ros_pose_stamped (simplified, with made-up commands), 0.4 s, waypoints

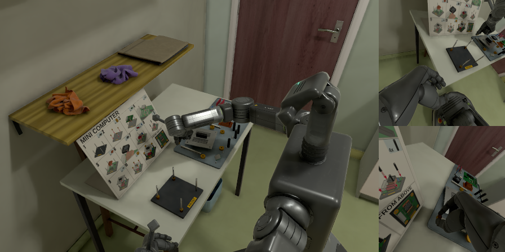R 585 -217 52, 16 0 -99, 1 -100 0, 1, tips 15 35 125, 16 57 126, 7 45 65, -10 41 58, -22 41 52. L 333 255 95, -42 -66 -62, -90 23 37, 20, tips 15 -29 124, 21 -64 125, 4 -64 125, -12 -65 122, -27 -67 109. Base. Camera 43 653 990, 37 -67 -64, -87 -49 0
right_pose: {position: {x: 0.5847, y: -0.2173, z: 0.0520}, orientation: {x: -0.997, y: -0.007, z: -0.079, w: 0.000}}
right_gripper: {position: 0.0013}
right_thumb: {thumb_x: 0.0149, thumb_y: 0.0345, thumb_z: 0.1247}
right_index: {index_x: 0.0158, index_y: 0.0570, index_z: 0.1263}
right_middle: {middle_x: 0.0068, middle_y: 0.0446, middle_z: 0.0647}
right_ring: {ring_x: -0.0098, ring_y: 0.0413, ring_z: 0.0576}
right_little: {little_x: -0.0219, little_y: 0.0411, little_z: 0.0520}
left_pose: {position: {x: 0.3327, y: 0.2554, z: 0.0950}, orientation: {x: 0.613, y: -0.661, z: 0.107, w: 0.420}}
left_gripper: {position: 0.0196}
left_thumb: {thumb_x: 0.0153, thumb_y: -0.0293, thumb_z: 0.1243}
left_index: {index_x: 0.0209, index_y: -0.0640, index_z: 0.1251}
left_middle: {middle_x: 0.0041, middle_y: -0.0639, middle_z: 0.1255}
left_ring: {ring_x: -0.0124, ring_y: -0.0648, ring_z: 0.1217}
left_little: {little_x: -0.0274, little_y: -0.0669, little_z: 0.1091}
base: {forward: 0.0000, left: 0.0000, turn_left: 0.000}

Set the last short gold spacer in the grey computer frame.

right_pose: {position: {x: 0.5129, y: -0.1480, z: 0.1068}, orientation: {x: -0.972, y: -0.218, z: -0.085, w: 0.013}}
right_gripper: {position: 0.0000}
right_thumb: {thumb_x: 0.0152, thumb_y: 0.0432, thumb_z: 0.1223}
right_index: {index_x: 0.0169, index_y: 0.0482, index_z: 0.1236}
right_ring: {ring_x: -0.0099, ring_y: 0.0415, ring_z: 0.0575}
right_little: {little_x: -0.0213, little_y: 0.0403, little_z: 0.0525}
left_pose: {position: {x: 0.3327, y: 0.2555, z: 0.0951}, orientation: {x: 0.613, y: -0.661, z: 0.107, w: 0.420}}
left_gripper: {position: 0.0195}
left_thumb: {thumb_x: 0.0153, thumb_y: -0.0295, thumb_z: 0.1243}
left_index: {index_x: 0.0209, index_y: -0.0637, index_z: 0.1256}
left_middle: {middle_x: 0.0041, middle_y: -0.0638, middle_z: 0.1255}
left_ring: {ring_x: -0.0124, ring_y: -0.0653, ring_z: 0.1217}
left_little: {little_x: -0.0273, little_y: -0.0667, little_z: 0.1090}
base: {forward: 0.0001, left: -0.0001, turn_left: 0.000}
